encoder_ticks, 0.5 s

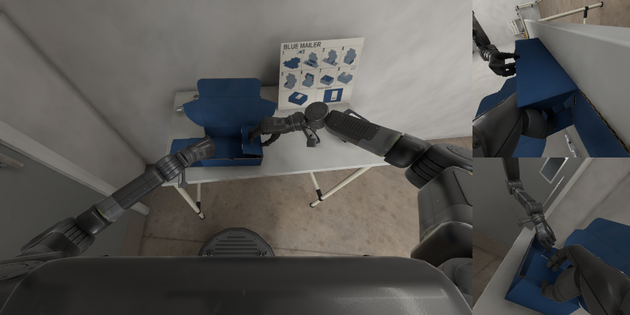R joints 67 47 -81 89 131 -44 -73, 466 -86 97, 3 40 -92, 8 91 40, 28, tips 19 30 121, 24 73 125, 6 73 125, -10 40 66, -22 39 59. L joints 20 41 -46 110 10 -25 -43, 507 129 49, 91 10 -41, -10 99 2, 0, tips 15 -40 124, 17 -52 125, 7 -45 62, -10 -43 56, -22 -41 51. Torso joints 292. Base. Head 0 55. Camera 78 1 589, 54 0 -84, 0 -100 0
2810,2580,1124,3062,3539,1543,1217,28,19,30,121,24,73,125,6,73,125,-10,40,66,-22,39,59,2279,2514,1526,3300,2160,1759,1562,0,15,-40,124,17,-52,125,7,-45,62,-10,-43,56,-22,-41,51,292,0,0,2048,2047,2673

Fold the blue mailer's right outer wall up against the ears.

2887,2535,1029,3054,3388,1529,1322,31,16,25,123,24,71,124,6,71,124,-10,41,63,-22,39,57,2276,2513,1523,3291,2158,1766,1560,0,21,-61,115,21,-32,116,7,-45,62,-10,-43,56,-21,-41,52,290,0,0,2048,2047,2673
